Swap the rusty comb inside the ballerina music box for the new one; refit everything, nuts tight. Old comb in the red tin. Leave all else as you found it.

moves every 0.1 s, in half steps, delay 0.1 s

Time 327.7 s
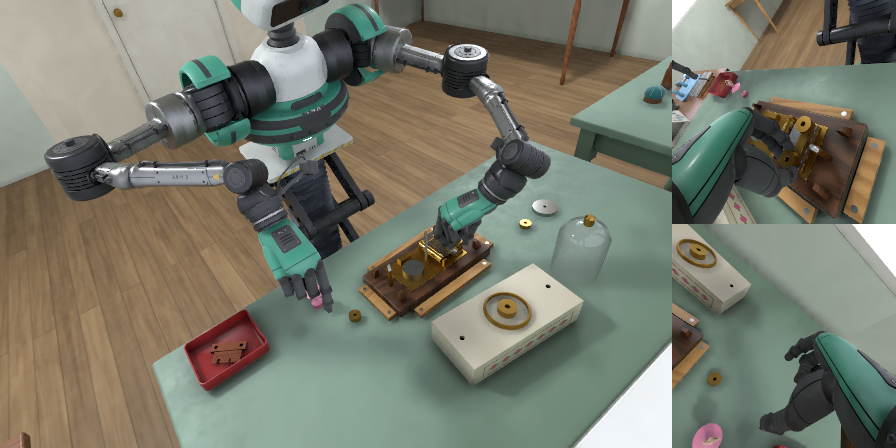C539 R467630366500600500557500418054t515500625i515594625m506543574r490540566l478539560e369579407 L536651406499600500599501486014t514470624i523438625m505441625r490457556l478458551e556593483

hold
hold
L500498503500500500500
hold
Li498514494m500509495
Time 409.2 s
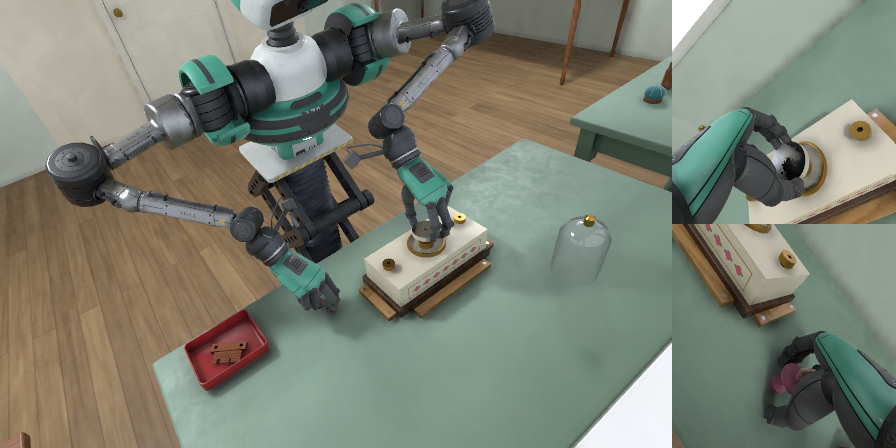C539 R462663387500600500587500450056t515511625i524582625m506582625r490541566l478539560e362586413 L520637403504600496443505582045t516486624i523426625m506425625r490457555l478458551e559567488

L500504500
hold
L503502500
L503502500
hold
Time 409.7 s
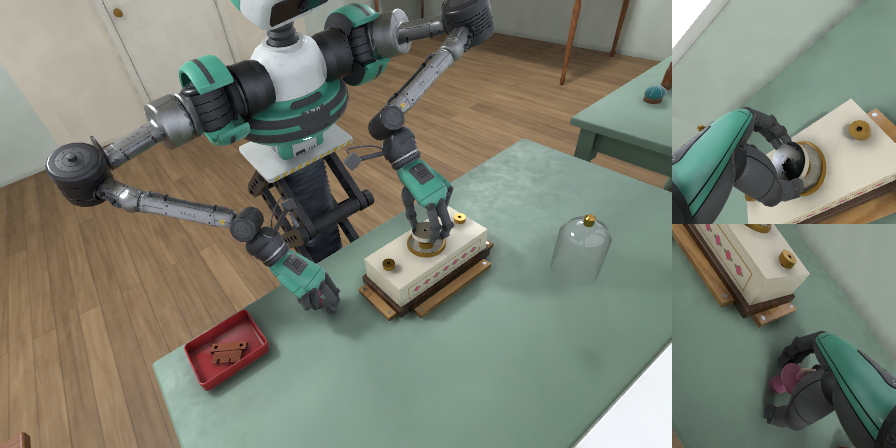C539 R462663387500600500587500450056t515511625i524582625m506582625r490541566l478539560e362586413 L520638403504600496443505582045t515486624i523426625m506425625r490457555l478458551e559567488

hold
L503502500
L503504500
hold
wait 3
L502502499
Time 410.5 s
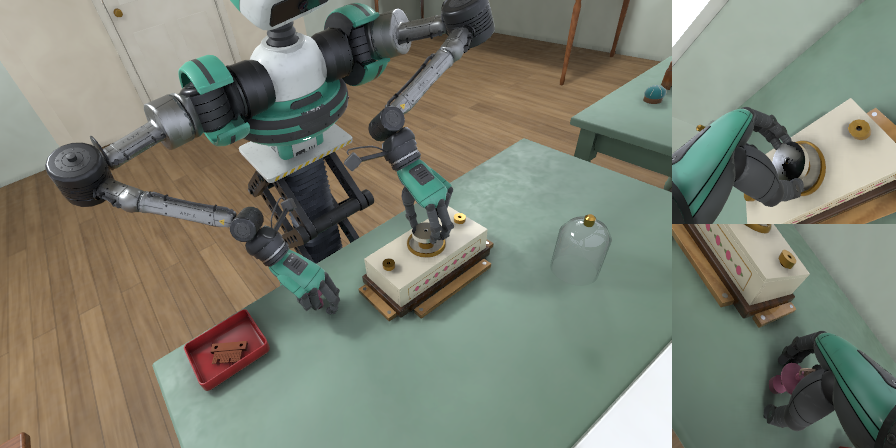C539 R462663387500600500587500450056t515511625i524582625m506582625r490541566l478539560e362586413 L520638403504600496443505582045t515486624i523426625m506425625r490457555l478458551e559568488

hold
L503502500
L503502500
hold
L503504500
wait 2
